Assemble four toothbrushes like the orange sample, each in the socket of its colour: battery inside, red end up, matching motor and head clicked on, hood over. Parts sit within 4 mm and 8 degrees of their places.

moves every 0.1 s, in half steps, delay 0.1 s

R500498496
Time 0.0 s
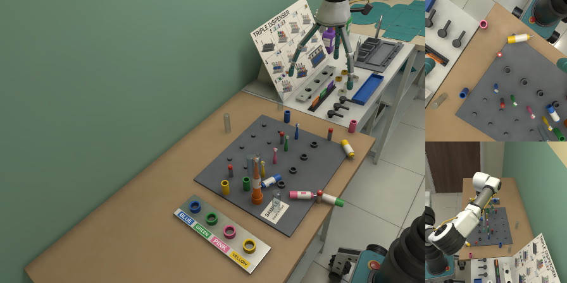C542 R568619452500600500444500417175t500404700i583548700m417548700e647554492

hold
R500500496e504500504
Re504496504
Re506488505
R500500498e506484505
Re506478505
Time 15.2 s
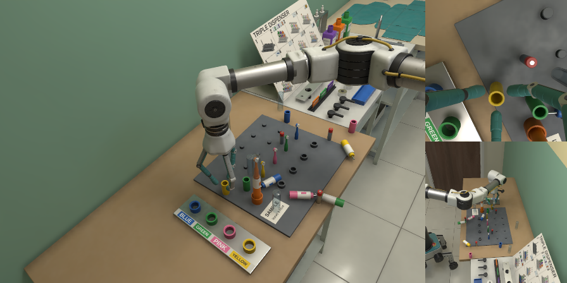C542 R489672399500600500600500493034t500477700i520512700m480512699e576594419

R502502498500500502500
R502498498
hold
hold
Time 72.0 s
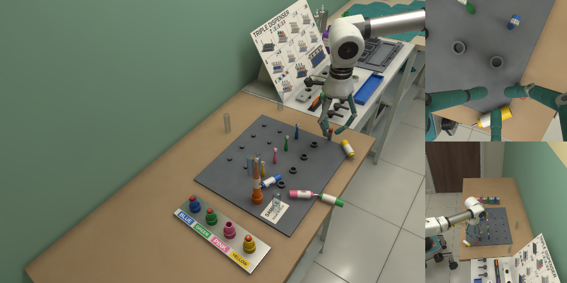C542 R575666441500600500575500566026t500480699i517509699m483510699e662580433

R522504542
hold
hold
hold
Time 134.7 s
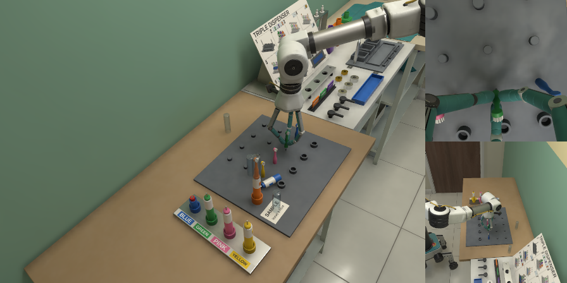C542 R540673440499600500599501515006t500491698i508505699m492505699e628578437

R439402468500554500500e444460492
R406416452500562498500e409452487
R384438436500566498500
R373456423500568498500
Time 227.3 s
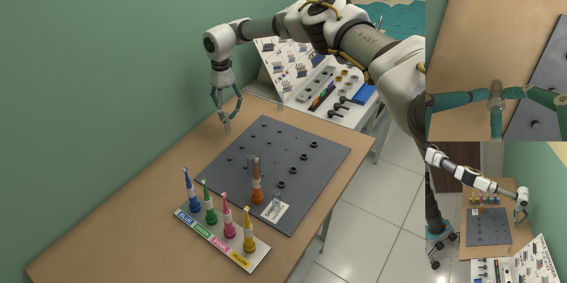C542 R492668471499600500567500426018t500485699i514508699m487507699e555566411

R463414370500502500500
R460414361
R458414357
R458416357
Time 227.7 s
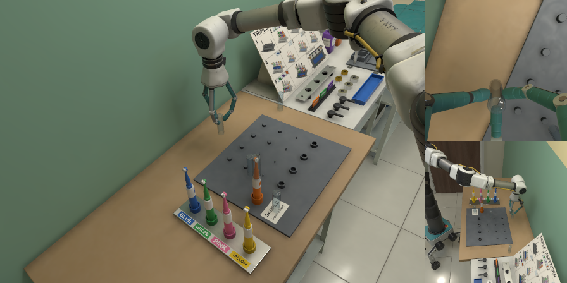C542 R486655452499600501567501425016t500485698i513507699m488507699e565559412

R458416357
R458418357
R458418357500502500500
R456418355
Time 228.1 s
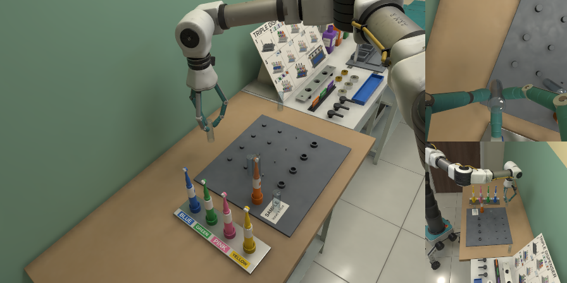C542 R479642429499600501566501425016t500485698i513507699m488507699e568557411

R458418355
R458420357
R461426367
R466434382
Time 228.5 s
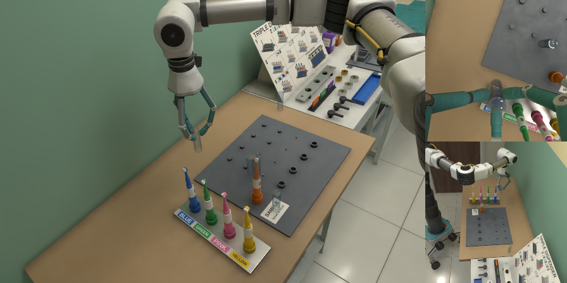C542 R472629405499600501566502425016t500485698i513507699m488507699e562558411

R473446405
R481458428
R490474457
R496486478
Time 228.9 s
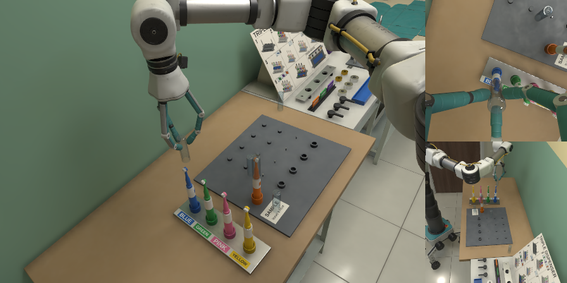C542 R467619388499600501566501425016t500485698i513507699m488507699e552561411

hold
hold
R502498498500502500500
hold
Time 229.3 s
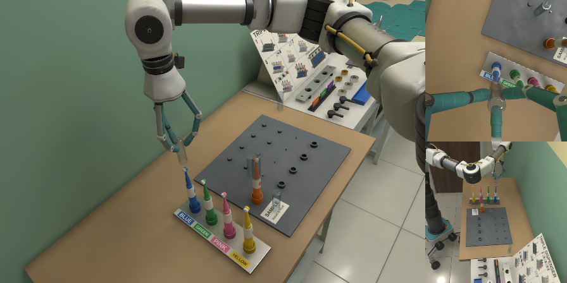C542 R466618386499600501566501425016t500485698i513507699m488507699e550561410

hold
hold
R500514498498500498500
R500530498498500496500
R500538498
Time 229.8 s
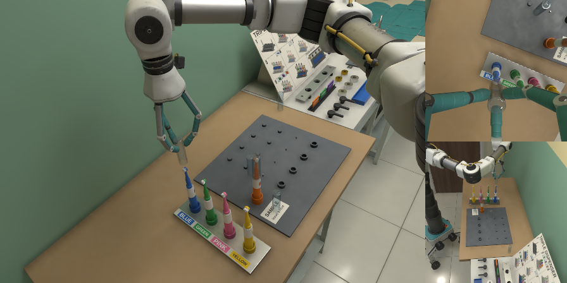C542 R466618386499600501565501424016t500485698i513507699m488507699e550561410

R500538498
R502544498
R502556498
R502566498
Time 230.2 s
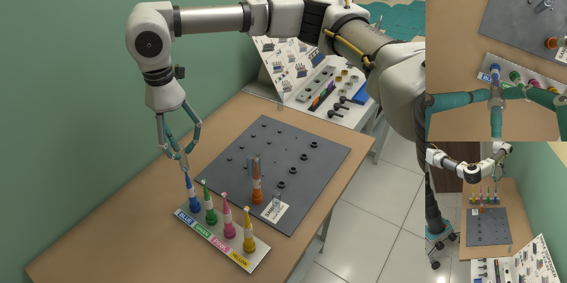C542 R466625386501600500565499424016t500485698i513507699m488507699e550562410

R502572498
R502566498t500514495i478489491
R502556496
R502536496
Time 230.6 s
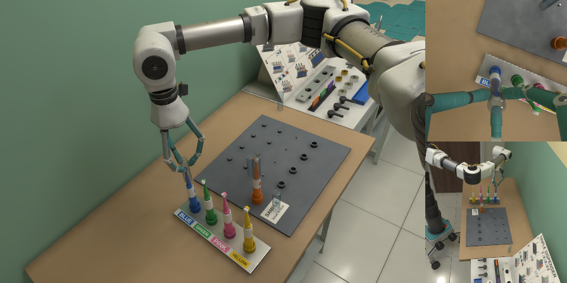C542 R466637386501600500565499424016t500485698i513507699m488507699e551564410

hold
hold
hold
hold
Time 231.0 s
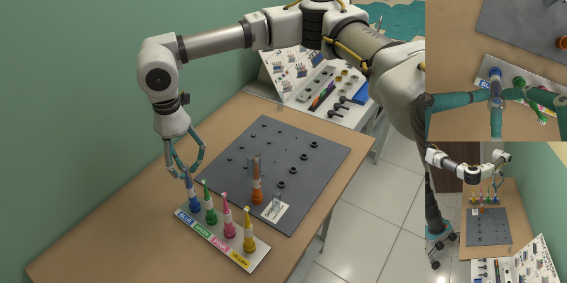C542 R466642386501600500565499424016t500486698i513508699m488507699e550564410

R502498498500502500500t500507498i489494496m510494496
R502498498500504500500t500499500i500500501m500500501
Ri501500500m499500500
Rt500499500i501501500m499501500
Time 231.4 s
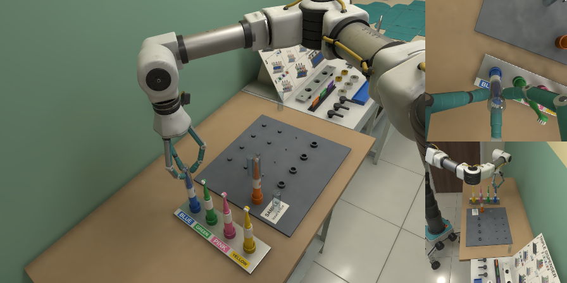C542 R466642386501600500564499423019t500484698i514508699m487508699e551564410

Rt500498500i501501499m499501499
R502494498t500498500i502501500m498501500
R502472496t500495500i504503500m495503500
R506448499t500496501i504502501m495503501
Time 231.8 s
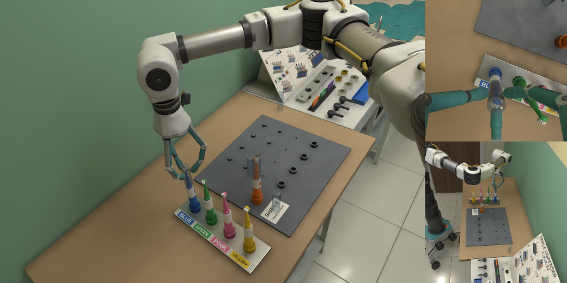C542 R466642386501600500564499423023t500482698i516509699m485509699e551564410

R525434513500500500500t500496501
R551442531500502500500i502501500m498501500
R579482550500512500500
R600528562500524500500m499500500
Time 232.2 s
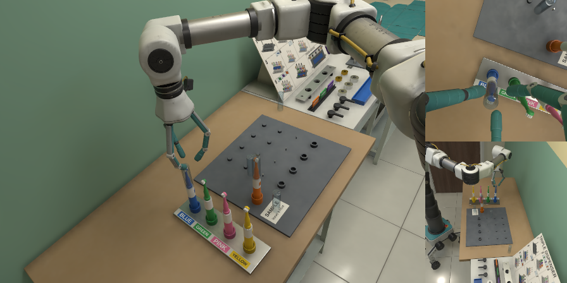C542 R470633389501600500563499423033t500477699i520511699m480512699e554562411

R610562569500536500500
R611576574500540500500
R613578574500542500500e600450488
R611578574500542502500e588456485
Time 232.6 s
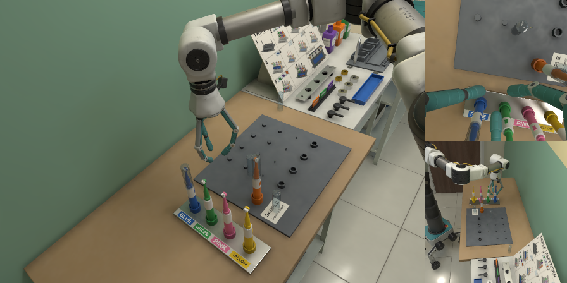C542 R487643401501600500548499412034t500477699i520512699m480512699e572553411

R604572567500540502500e572466485
R593564558500536502500
R574550546502528500500
R555536534502522500500
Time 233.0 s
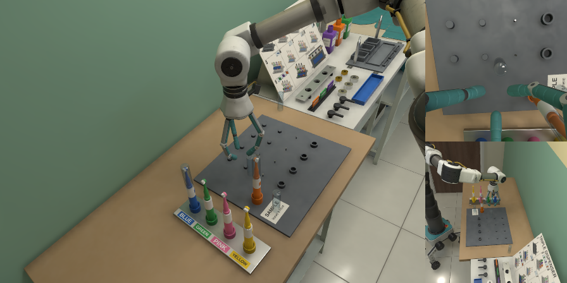C542 R504655412500600499527499404034t500477699i520512699m480512699e585547409

R532520519
hold
R506500501500502500500
hold
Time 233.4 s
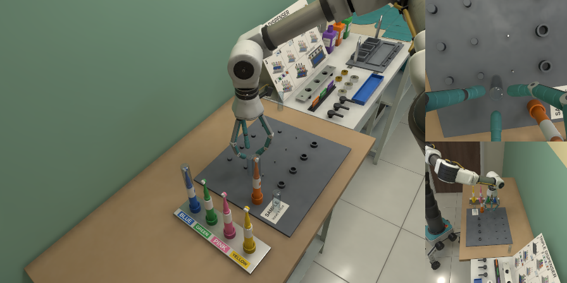C542 R509659416500600500520500402034t500477699i520512699m480512699e588544408

hold
R500498496
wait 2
R498498496
R498498496
R498498496
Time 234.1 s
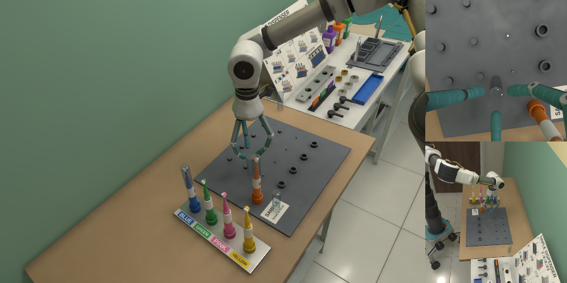C542 R509659416500600500519500402034t500477699i520512699m480512699e588544408

hold
hold
R502518498
R502538498
R502552498
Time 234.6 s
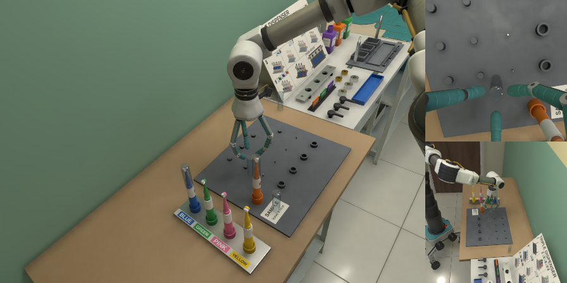C542 R509659416500600500519500402034t500477699i520512699m480512699e588545408

R502550498
R502534498
hold
hold
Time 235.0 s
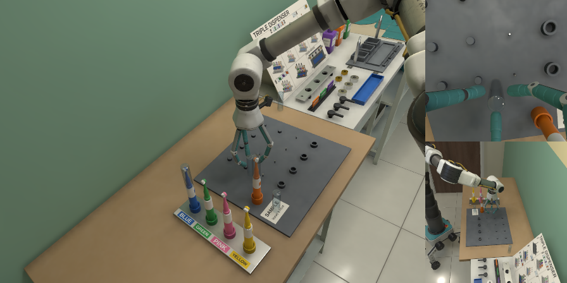C542 R509668416500600500519500402034t500477699i520512699m480512699e584547409

hold
R500498496
hold
R500498496500502500500t500505500i496498500m504498500
R500498496500504500500
Rt500505500m504498500
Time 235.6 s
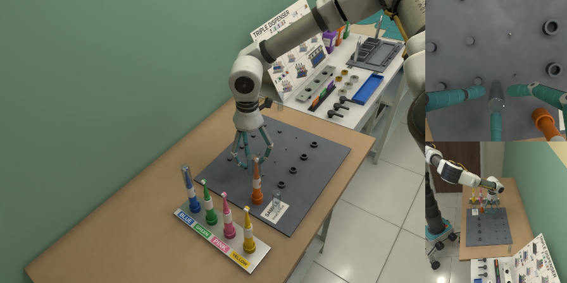C542 R509669416500600500519500402032t500478699i520511699m480511699e584547409

R500498496502504500500t500504500i497498500m504498500
Ri497498500m504498500
Ri497498500
R500482496t500506498i493496498m508495497
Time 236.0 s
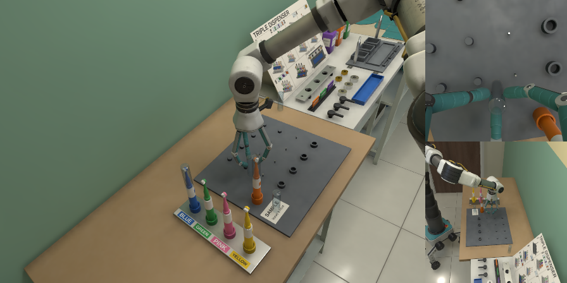C542 R509669416500600500517500401021t500484699i515509699m486509700e584547409

R497458492t500513495i485491494m515491493
R486426478t500517494i480488491m520488491e517496496
R468398455
R452384433i479489491
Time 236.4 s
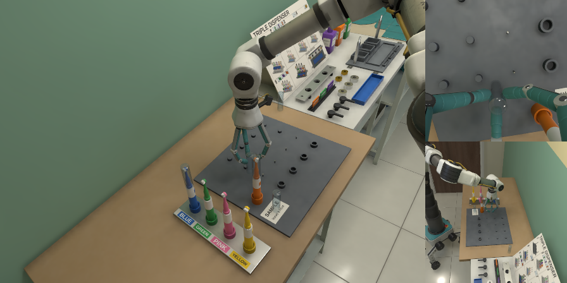C542 R508664415500600501517501401017t500487698i514508699m488508699e586546409

R440380418500498500500m520488491
R433382409
R429386404
R427388402
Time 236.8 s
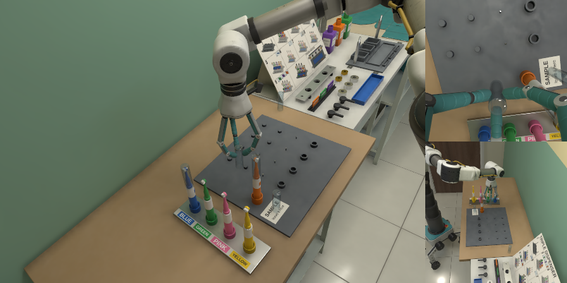C542 R499645403500600501517501402016t500487698i514508699m488508699e585546409

R426392400
R427400402
R433410407500498500500
R444432420
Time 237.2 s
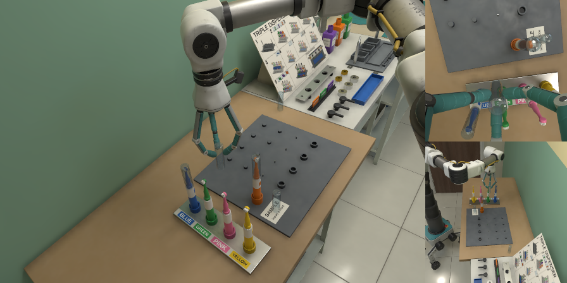C542 R487627387500600501518501402016t500487698i514508699m488508699e573551411

R456456437
R472478457
R486490477
hold
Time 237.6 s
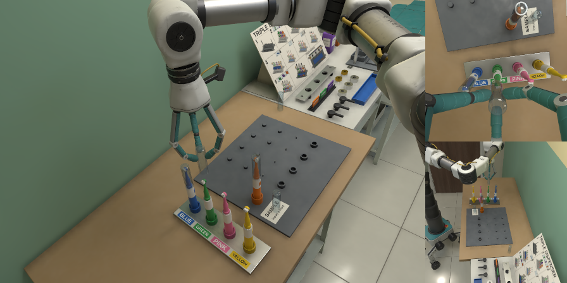C542 R478618376500600501518501402016t500487698i514508699m488508699e559558411

R501498494
hold
hold
hold
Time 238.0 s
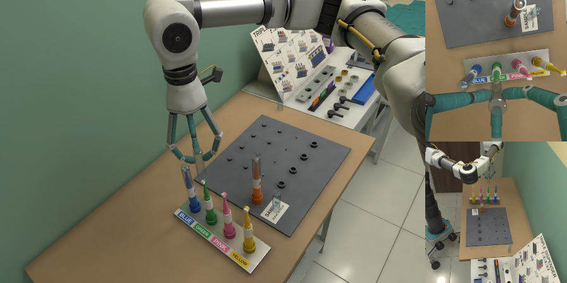C542 R478618375500600501518501402016t500487698i514508699m488508699e557559411

hold
R504498498
R506498499
hold
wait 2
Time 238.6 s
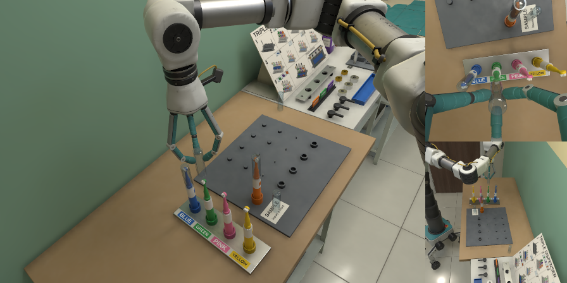C542 R478618375500600501518501402016t500487698i514508699m488508699e558558411

R502496498
hold
R502498498
R500514500498500498500
R498528500496500496500
R498538500
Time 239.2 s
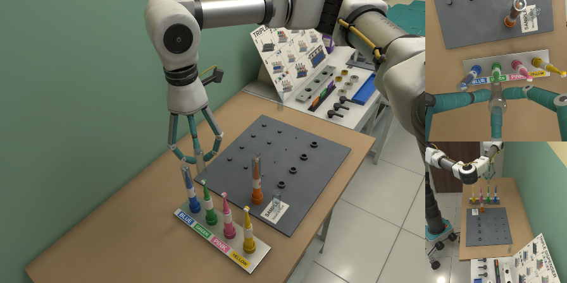C542 R478619375500600500518500402016t500487698i514508699m488508699e558558411

R500538500
R502544498
R502554498500500500500
R502566496
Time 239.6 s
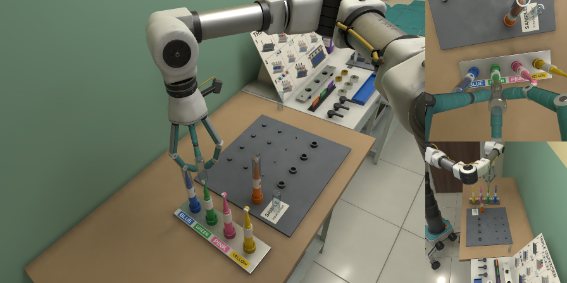C542 R478627375502600499518499402016t500487698i514508699m488508699e558559411

R500572498
R502566498
R502556496
R502534496i478488491m519488492
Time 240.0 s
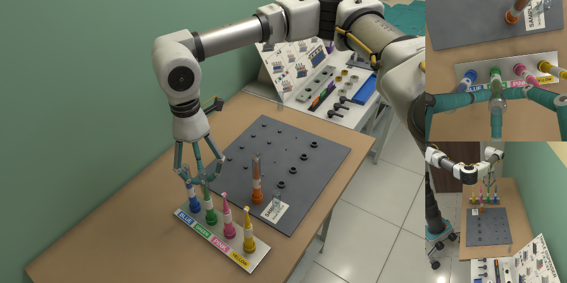C542 R478639375502600499518498402016t500487698i514508699m488508699e558560411

hold
hold
hold
hold
R502498498500498500500t500507498i489494496m510494497
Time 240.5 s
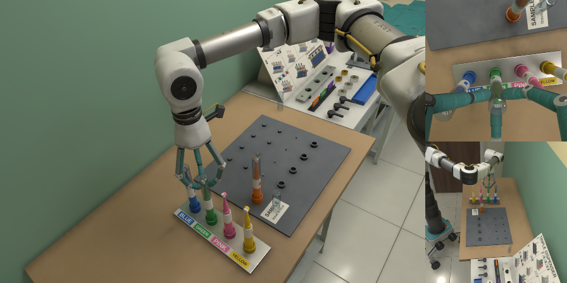C542 R478642375502600499518498402016t500487698i513508699m487507699e558561411

R502498498500496500500t500501500i500500501m500500501
Rt500499500i501500500m499500500
Rt500498500i501501500m499501500
Rt500498500i501501499m499501499
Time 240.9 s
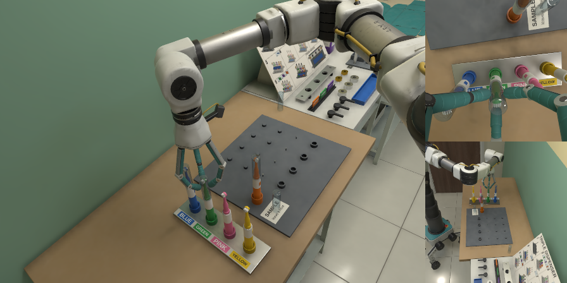C542 R478642375502600499520498402020t500485699i515509699m486508700e558561411

R502492496t500498499i502501499m498501499
R502474496t500494500i505502500m496502500
R505448494i504502501m496502501
R520424486t500495501m497502501
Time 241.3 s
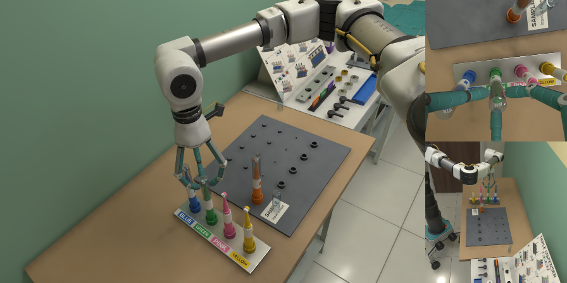C542 R478640375502600499520498402028t500480698i518511699m483510699e558561411

R543416476m498501500
R580444462e566464503
R611482455502500500500
R634516465
